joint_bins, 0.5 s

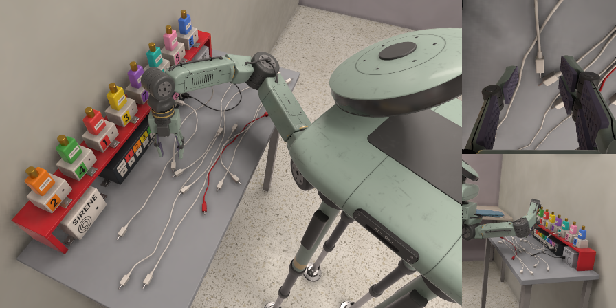R joints 23 102 -69 104 115 -101 -51, 587 257 66, -12 10 -99, -66 -75 0, 50. Torso joints 600. Base. Camera -11 538 894, 45 -40 -80, -67 -74 0

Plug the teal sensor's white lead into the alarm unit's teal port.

131 117 117 141 116 138 120 43 129 128 128 128
